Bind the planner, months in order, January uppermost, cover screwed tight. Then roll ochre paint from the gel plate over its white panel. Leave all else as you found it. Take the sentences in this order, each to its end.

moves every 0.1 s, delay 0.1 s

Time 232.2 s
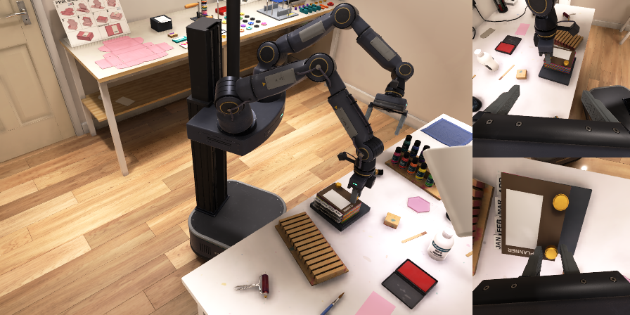C540 R614755491500600500553500585030e574646537 L640711538463569438420510559110e611633622

R499499500500440500500
R499499500500441499500e494495484
R499499500500441499500
R499500501500440500500
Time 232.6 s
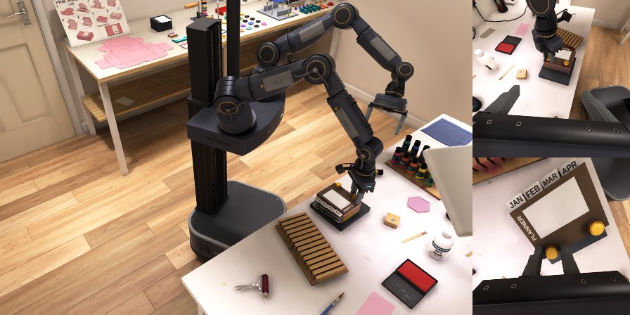C540 R614754491500600501472500596030e571643530 L640710538463569438420510559110e611633622

R499499500499439500500
R499499500500440500500
R499499501500441500500e492499483
R499499500500441500469
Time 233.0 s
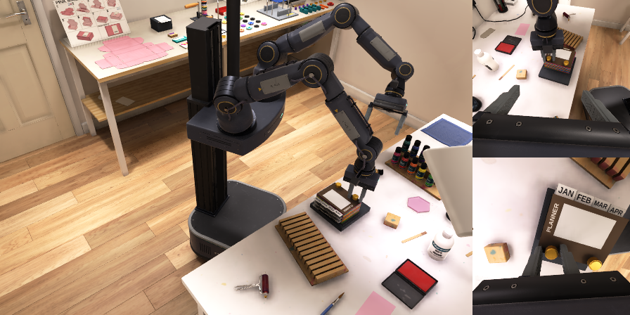C540 R614755491500600500409500541030e567641523 L640711538463569438420510559110e611633622

R499499501500450499500
R499499500500462499500
R499500501500480500500
R499499500500493500500
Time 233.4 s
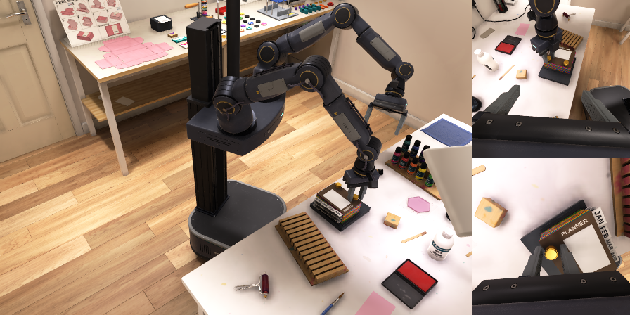C540 R614755491501600500402501479024e564640517 L640711538463569438420510559110e611633622

hold
hold
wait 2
R499499501500513500500e505502507
R499499501500528500500
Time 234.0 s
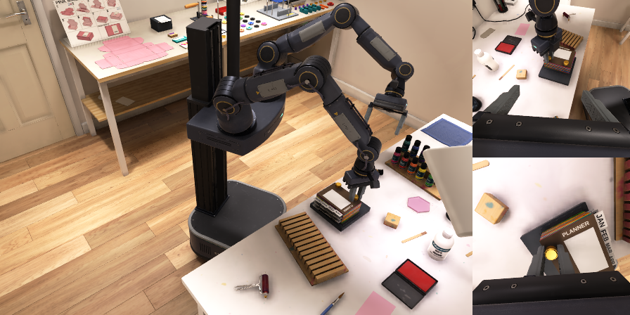C540 R614755491500600500403500476020e564640516 L640711538463569438420510559110e611633622

R499499501500543500500
R499499501500554500500
R499499501500558500500
R499499501500560500500e511506520
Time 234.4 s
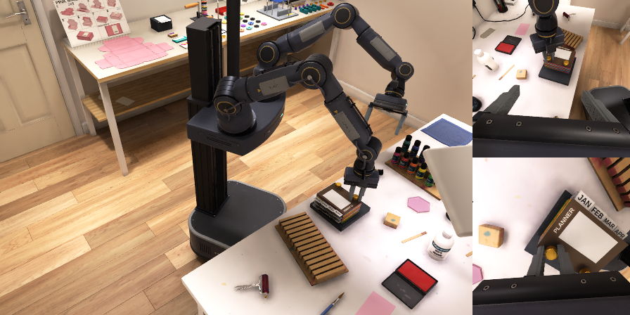C540 R614755491501600500405501531020e566641521 L640711538463569438420510559110e611633622

R499499501500561500500
R500499500500559500500
R500499500501560500500
R500499500500560500500e510510518
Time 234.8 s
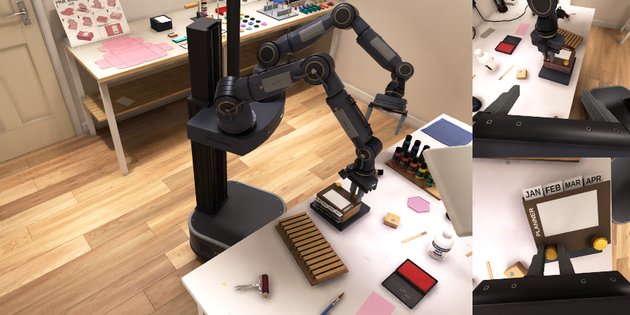C540 R614755491500600500460500592020e570642529 L640711538463569438420510559110e611633622

R499499501500561500500
R499499501501559500500
R499499501501559500500e509511516
R499499500500560500500
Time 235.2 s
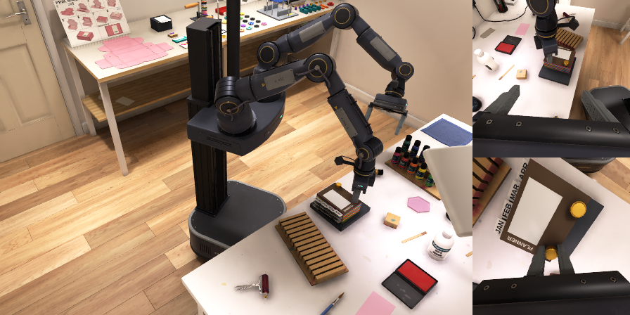C540 R614755491500600500543500590020e573645536 L640711538463569438420510559110e611633622

R499499500500561500500
R499499500500561500500
R499499500500560500500e506513514
R499499500500559500500
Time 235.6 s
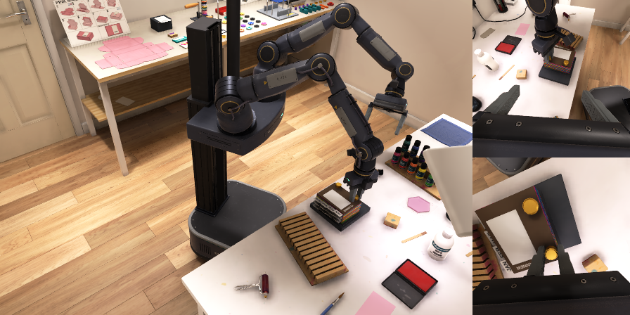C540 R614755491500600500596500527020e576649542 L640711538463569438420510559110e611633622

R499499501500560500500
R499499501500559500500e505513512
R499499500500549500500
R499499500500538500500
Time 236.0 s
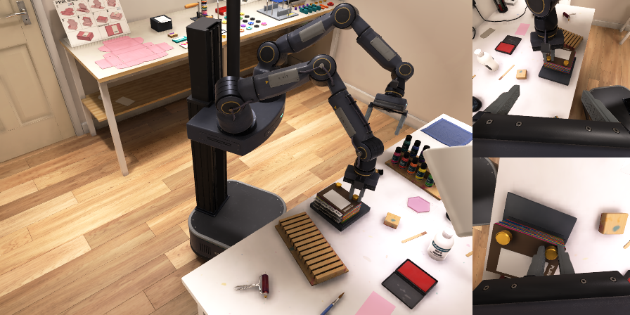C540 R614755491500600500584500446020e578654548 L640711538463569438420510559110e611633622

R499499500500533500500
R499499500500532500500
R499499500500532500500e503510505
R499499500500532500510
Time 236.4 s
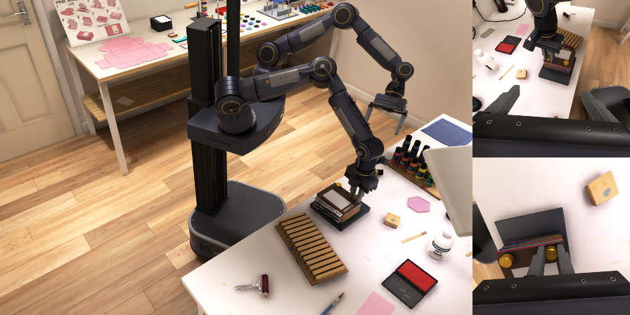C540 R614755491500600500547500412020e579657550 L640711538463569438420510559110e611633622

R499499501500532500500
R499499501500529500500
R499499501500519500500
hold
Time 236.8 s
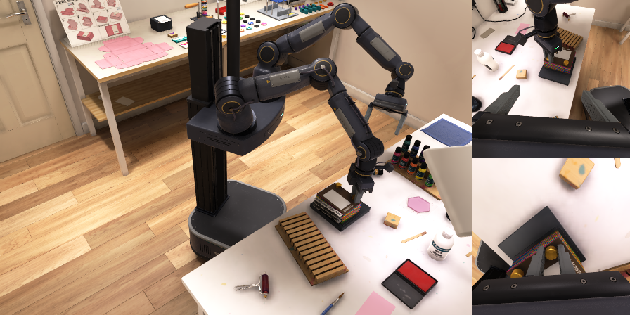C540 R614755491500600500505500400029e580659552 L640711538463569438420510559110e611633622

hold
R499500500500500500500
hold
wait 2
R499499500500488500500
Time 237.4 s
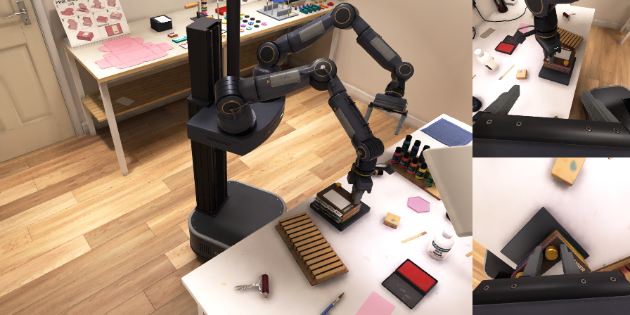C540 R614755491500600500498500400030e580660552 L640711538463569438420510559110e611633622

R499499500500473500500e499498497
R499499500500459499500
R499499500500448499500
R499498500500444500500e498492490
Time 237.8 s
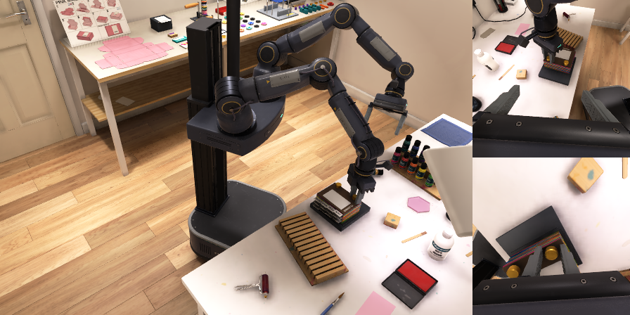C540 R614755491500600500531500405030e580658551 L640711538463569438420510559110e611633622

R499499500500442500500
R499500501500443500500
R499499500500442500500e496491489
R499499500500442500500
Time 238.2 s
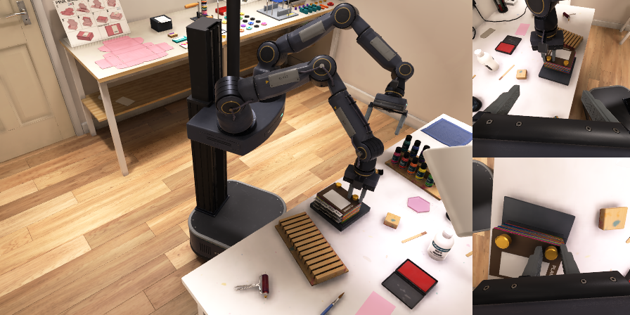C540 R614755491500600500590500456030e578653547 L640711538463569438420510559110e611633622

R499499500500444500469
R499499500500452500500e496493489
R499499500500463500500
R499500501500480500500
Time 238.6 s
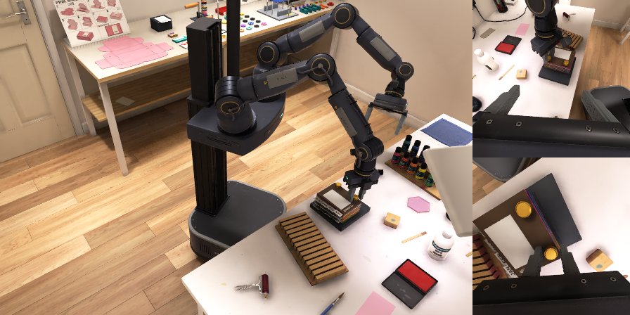C540 R614755491500600500595500531029e576649542 L640711538463569438420510559110e611633622

R499499501
hold
hold
hold
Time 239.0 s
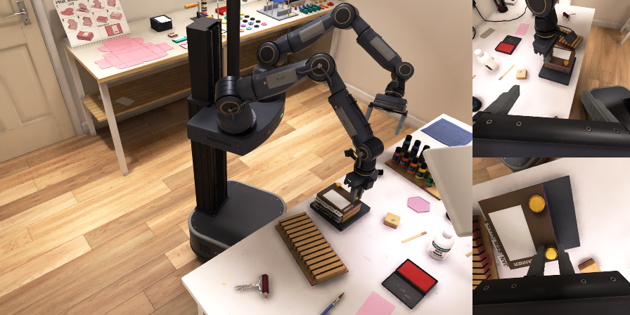C540 R614755491500600500588500548020e576649541 L640711538463569438420510559110e611633622

hold
R499499501500512500500
R499499501500525500500
R499499501500532500500e504508508
R499500501500533500500
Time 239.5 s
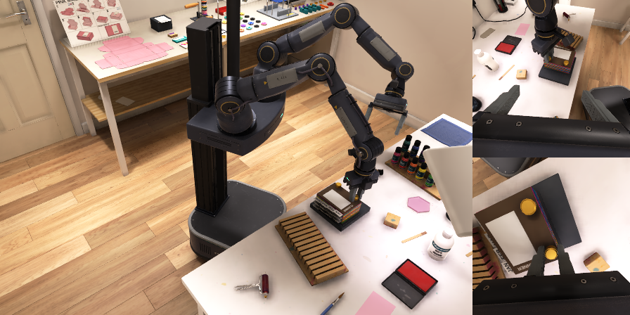C540 R614755491500600500596500527020e576649542 L640711538463569438420510559110e611633622

R499500501500532500500
R499499501500531500500
R499499500500495500500
hold
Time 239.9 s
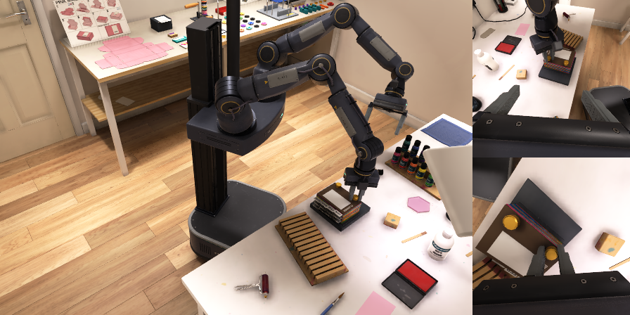C540 R614755491500600500599500487021e577652545 L640711538463569438420510559110e611633622

hold
hold
hold
R499499499500499500515
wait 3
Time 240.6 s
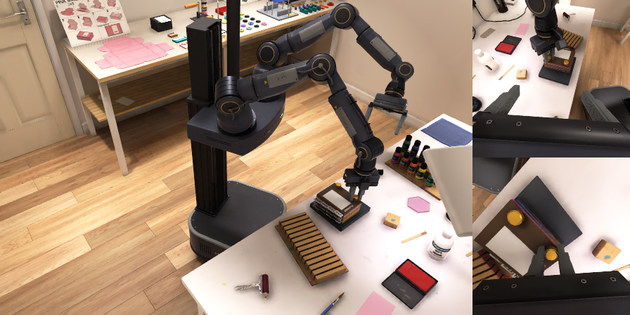C540 R614755492500600500600500503021e577651544 L640711538463569438420510559110e611633622

hold
hold
hold
R499494501
R499486501
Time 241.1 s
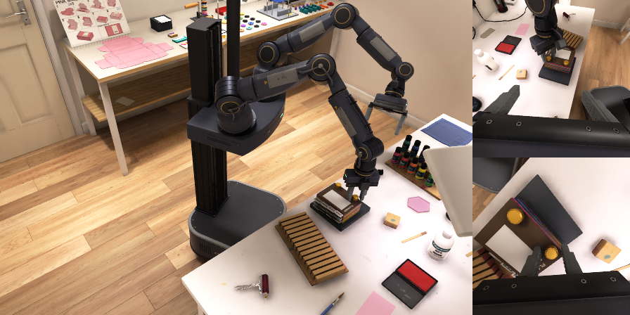C540 R614755491500600500600500504036e577651543 L640711538463569438420510559110e611633622

R499473501e496488506
R499464500e493484508
R500468500
R499479500
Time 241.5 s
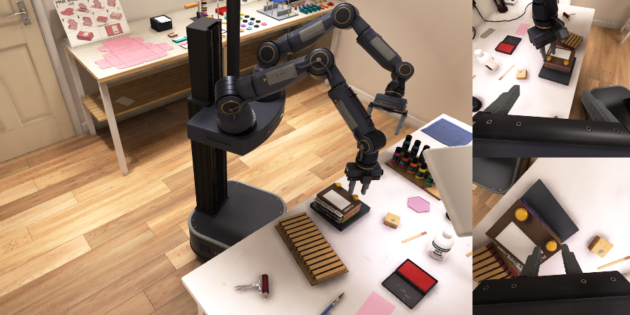C540 R614745491500600500600500504036e575645546 L640711538463569438420510559110e611633622

R499490500
hold
hold
hold
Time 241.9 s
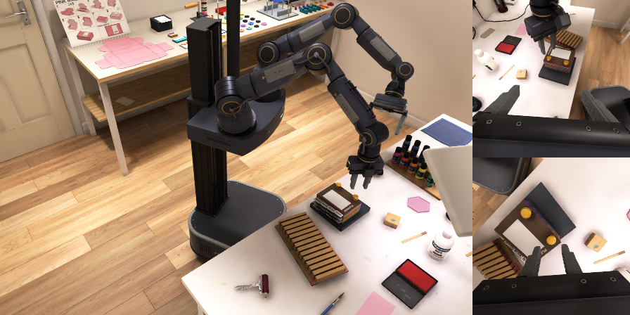C540 R614740491500600500600500504036e573643546 L640711538463569438420510559110e611633622

B500500503
B499501513
B498502527
B497502542
B496503554
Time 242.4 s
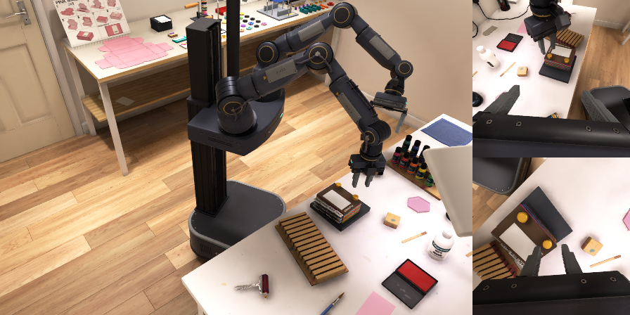C540 R618740495500600500600500507036e575643549 L642711543465569437418510557110e610633626

B496503564
B495504572
B495504576
B495504579
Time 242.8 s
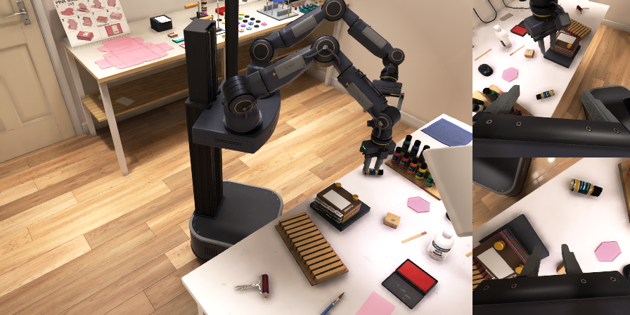C540 R634740518500600500597500525036e582643563 L649711570476569432410510541110e603633646

B495504576
B495504572
B495503566
B496503555
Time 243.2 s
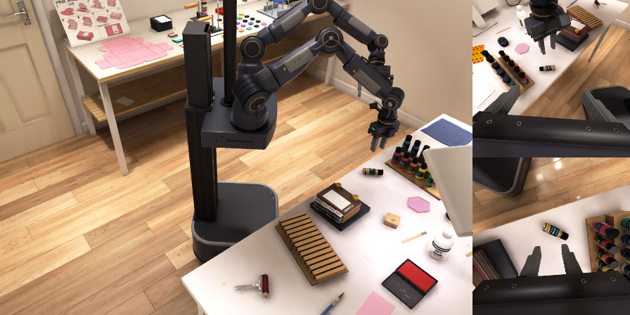C540 R648740550500600500589500545036e588643583 L652711604492569428403510521110e590633668

B497502541
B499502526
B499500513
hold
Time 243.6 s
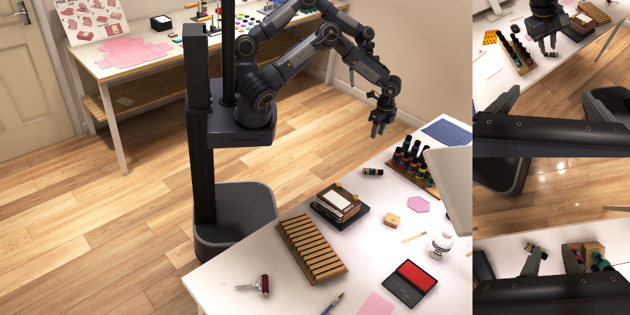C540 R653740570500600500583500556036e589643595 L650710623501569428401510508110e581633679

hold
hold
hold
R499500499500502500514
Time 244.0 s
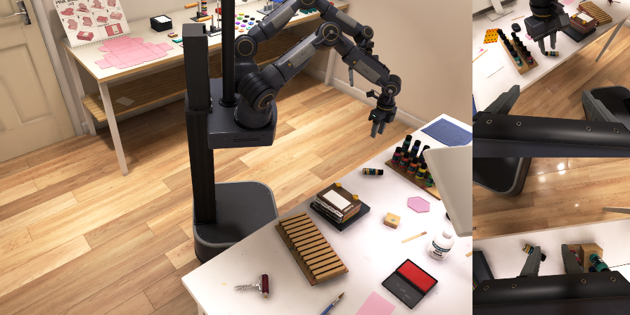C540 R653740570500600500583500556036e589643595 L650711624501569428401510508110e580633680

R498501497500507500500
R497503494500517500500
R496505491500527501500
R495508488500537501500
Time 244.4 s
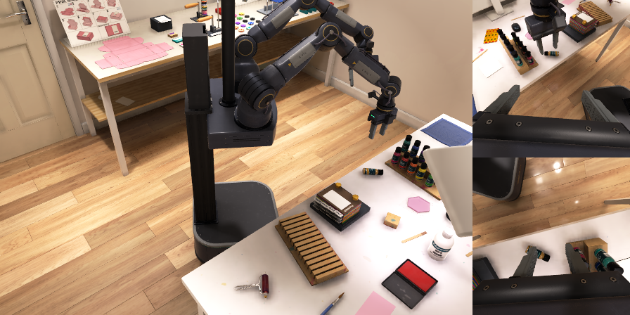C540 R653741569499600500591500542050e589643595 L650711624501569428401510508110e580633680

R495509486500544501500e506515504
R495509485499547501500e505516505
R495509485499547500500e505515503
R495508485499548500500e505514502
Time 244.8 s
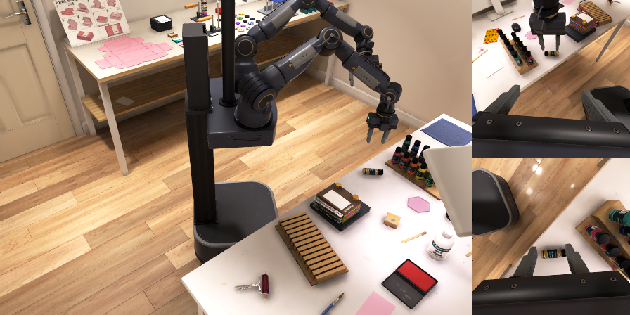C540 R651745563498600500598502482050e591648597 L650711624501569428401510508110e580633680

R495508485499549500500e505514502
R496507485499549500500e505514501
R496507485499548500500e505514500
R496506485499548499500e505513500
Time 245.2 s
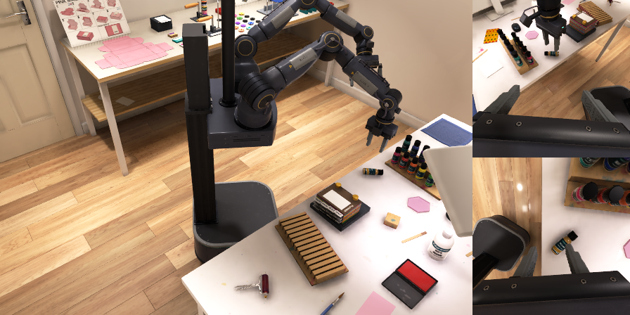C540 R649748557498600501564502424050e593653598 L650711624501569428401510508110e580633680

R496506486499547499500e505513500
R497505487499542499500e504511500
R498503490500534499500e503508499
R499501493500523499500
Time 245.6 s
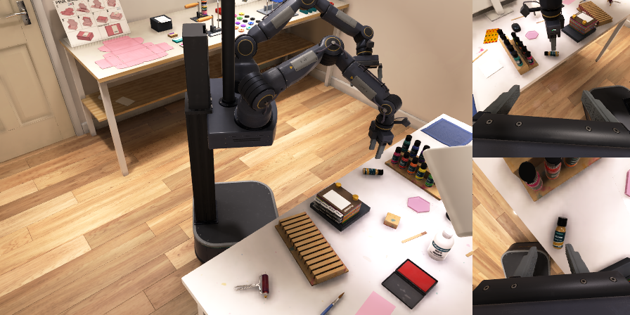C540 R648751552499600500507500400050e595658598 L650710624501569428401510508110e580633680

R499501496500512499500
hold
hold
hold
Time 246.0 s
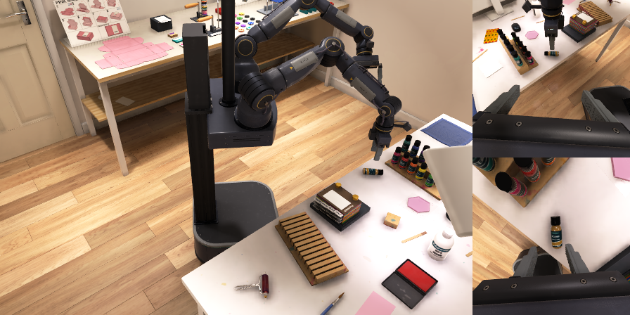C540 R648751550500600500491500400050e595659597 L650711624501569428401510508110e580633680

hold
hold
R499499501
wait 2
R499499500
hold
R499499500500500500488
R499501498
R498505496500501500500
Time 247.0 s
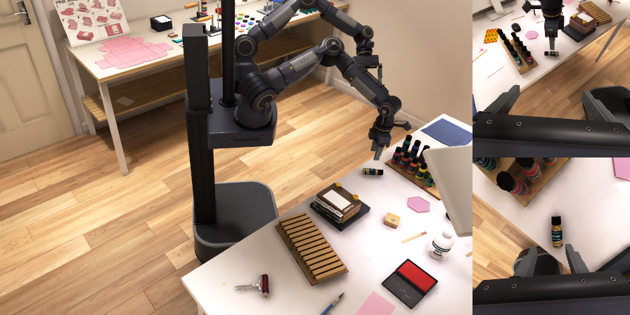C540 R648751551500600500492500400050e595659598 L650711624501569428401510508110e580633680

R496515492
R496524490500502500500
R497532492
R498536496e508526495
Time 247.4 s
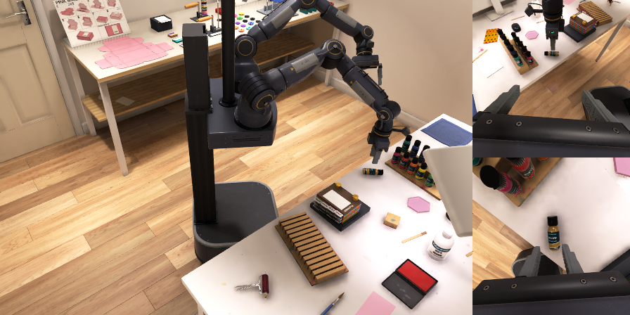C540 R648757548500600500490500400038e597662596 L650711624501569428401510508110e580633680

R498534499
R499529500
R500519500
R499509500
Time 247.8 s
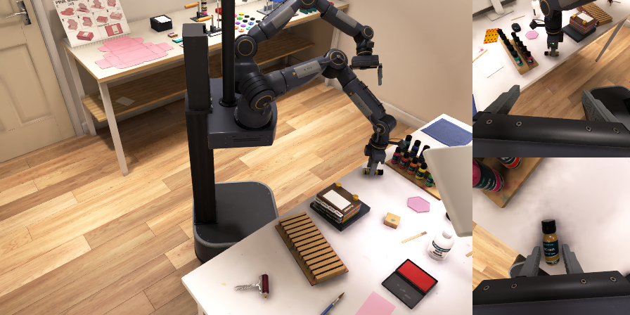C540 R647771547500600500490500401038e599671594 L650711624501569428401510508110e580633680

R499503500
hold
R499499500
R499499500500500500486
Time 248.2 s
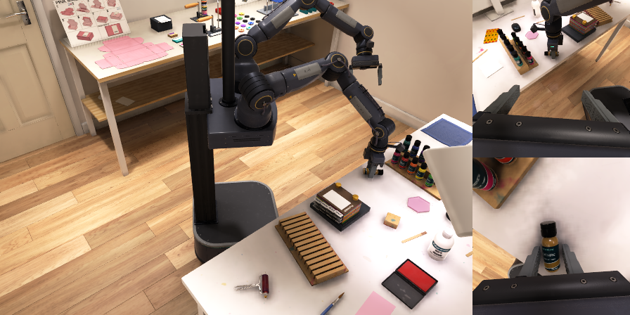C540 R647773547500600500490500401038e600672593 L650711624501569428401510508110e580633680

hold
R499499500
hold
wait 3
R499497500
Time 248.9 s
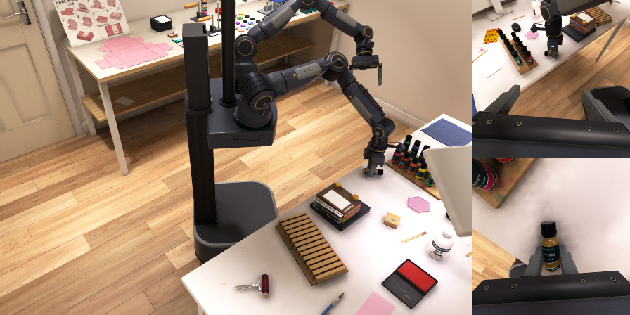C540 R647773547500600500490500401027e600672593 L650711624501569428401510508110e580633680

R499493500
R499483500
R499472500
R500461500e494481506
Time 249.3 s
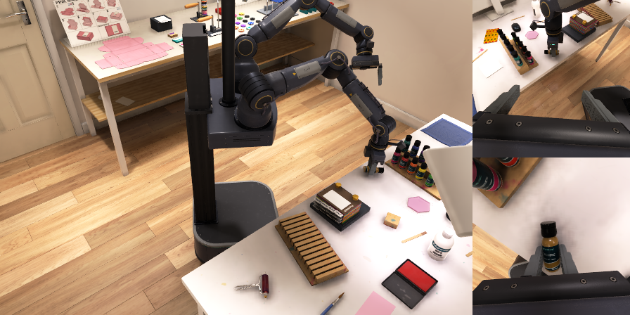C540 R647769547500600500490500401027e599670594 L650711624501569428401510508110e580633680

R500456500
R499459500
R499466500
R499477499
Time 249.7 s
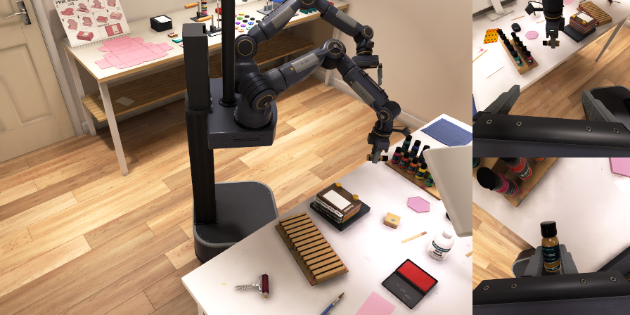C540 R647753547500600500490500401027e596661596 L650711624501569428401510508110e580633680

R499489500
R499496500
hold
hold
R496500499498500500504 L499499500500500500460
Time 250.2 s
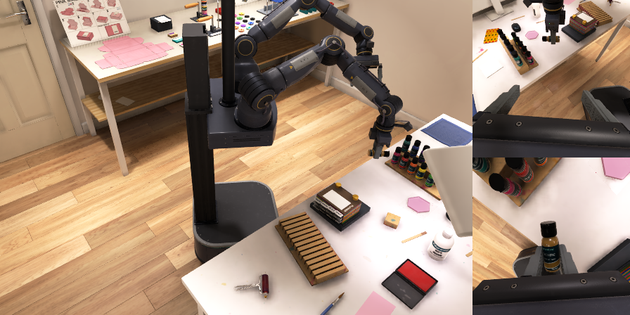C540 R647748547500600500490500401027e595657596 L650711624501569428401510508110e580633680

R489502498496500500500 L498499499500500500460
R473505496492500500500e489504522 L497496498500501500460
R457504494488498500500e480501533 L495491494500502501500
R444492493485494499500e468494543 L490480486501505502460
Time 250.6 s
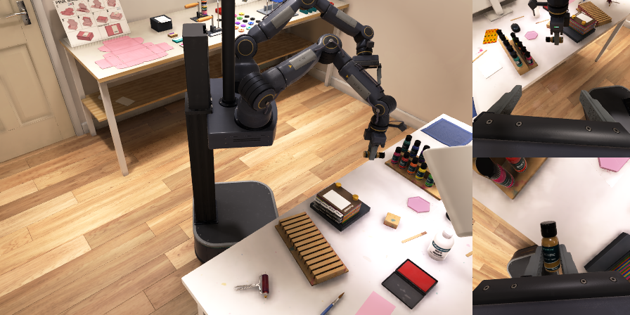C540 R640750546500600493490493401027e593657600 L649710623500569428401509509096e580633679

R438478495484490499500 L485468478501508503460
R444461502488485499500 L479455470502510504462
R454449510494481499500 L475449466503511505500
R468441519502478498500e447446508 L473445465503511504500
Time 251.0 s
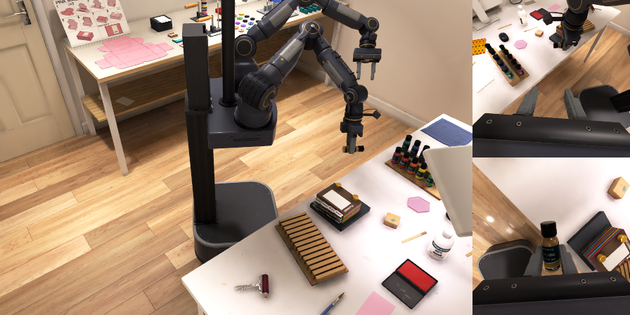C540 R618739546505597474506474404027e577650617 L643696614488571430402504520038e578629674

R479438527510476496500e447440492 L472446466504510503500
R487434532517474495500e448435475 L471445467504509502500
R491432533521472494500e450435461 L469445467504509501500
R493432529523472493500e455441449 L468446469503508499500
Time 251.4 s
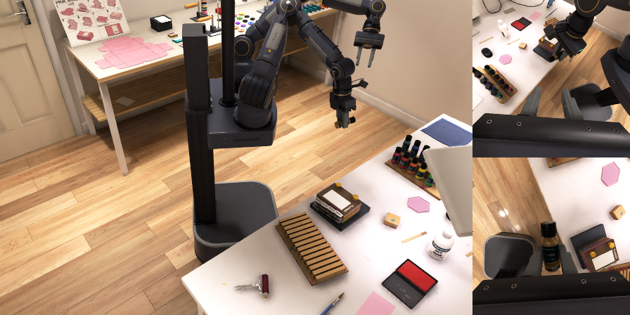C540 R609714557518598493537487408027e554626615 L632673600477574437406499533036e573621665

R493432524524472491500e458448441 L466446469503508498500
R491432516525474489500e462457436 L465447471503507498500
R489432509525474488500e466466433 L465449472502506497500
R485434500524475487500e471475432 L468454476501504497500
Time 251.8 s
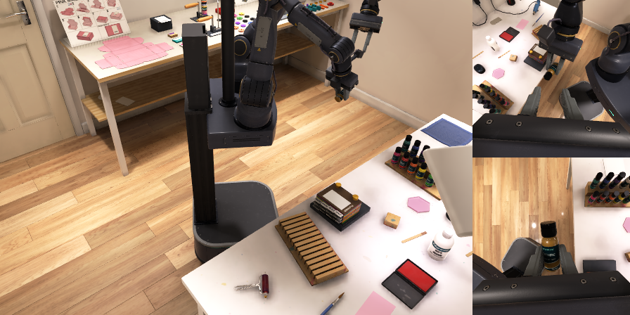C540 R606687565526591533568507428027e536605593 L618652588472577443410499543036e566615658

R482435492524475486500e476483434 L471461481500504497500
R480443486522478487500 L480475489
R481452483519482488500 L489486494500501499500
R486470487513488492500
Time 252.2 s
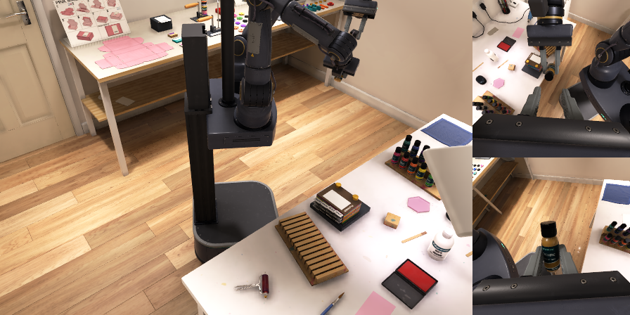C540 R599663562524570567589511457027e526597569 L608638581473579445412502547036e560611654

R491482491507493495500
R496493497503497498500 L499500501
R498497500
L498499501
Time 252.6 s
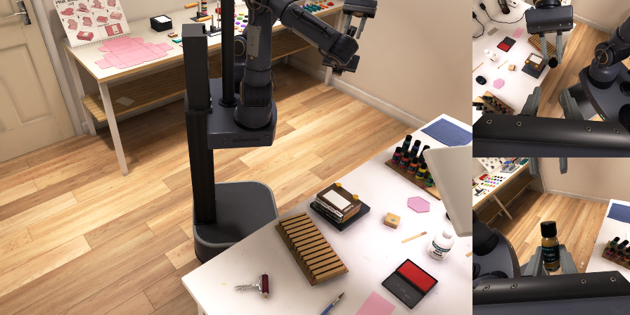C540 R596657559522562576594509466027e525597561 L608638581473579445412502547036e560611654

hold
hold
hold
L499500502
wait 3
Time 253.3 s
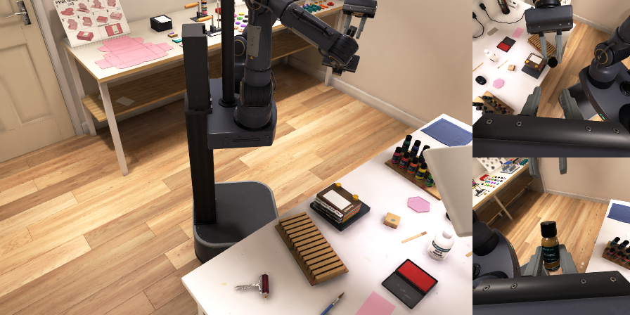C540 R596657559522562576594509466027e525597560 L608638581473579445412502547036e560611654

L497500498500501500500
L494501493499502499500
L489503484499503498500
L486505478499503498500
L484506474498503498500
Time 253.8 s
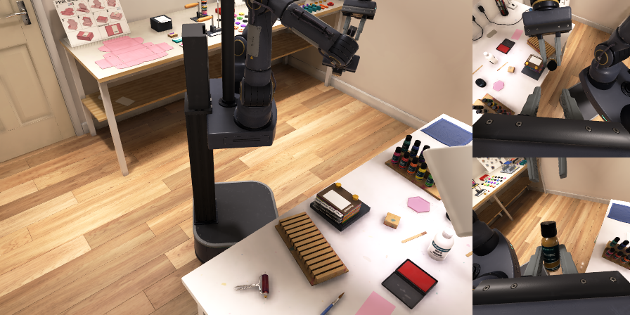C540 R596657559522562576594509466027e525597561 L606638578472578445413504549036e559610653

L486506476498503497500
L488507481499503498500
L492509487
L494510491
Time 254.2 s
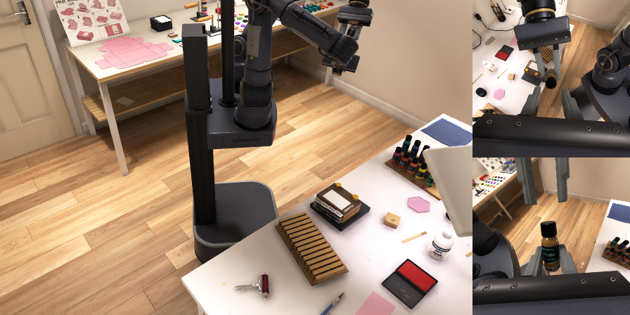C540 R596657559522562576594509466027e525597560 L601641568472578445415507553036e558610649

L494509493
L495507495
L497504498
L498501500
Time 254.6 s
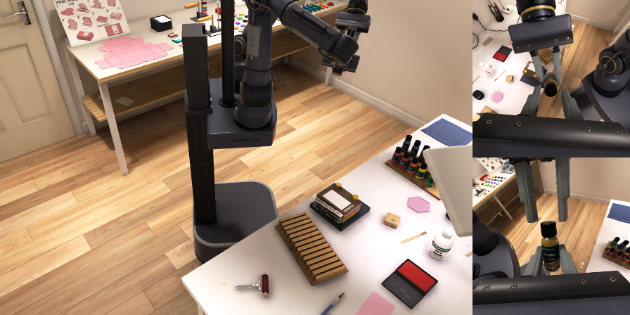C540 R596657559522562576594509466027e525597560 L599645564472578445416507553036e558610648

L499500501
L499500501499500499464
hold
L498499501500500500500
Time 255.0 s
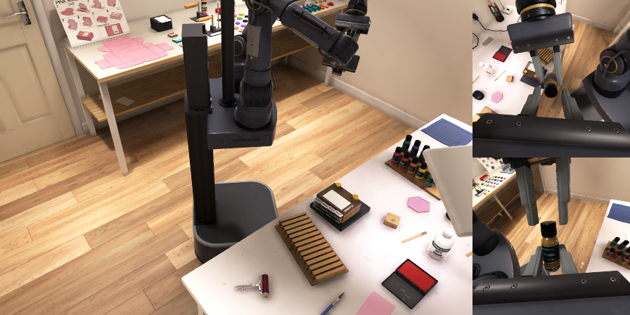C540 R596657559522562576594509466027e525597560 L599646564472578444416508553036e558610649

hold
hold
hold
hold
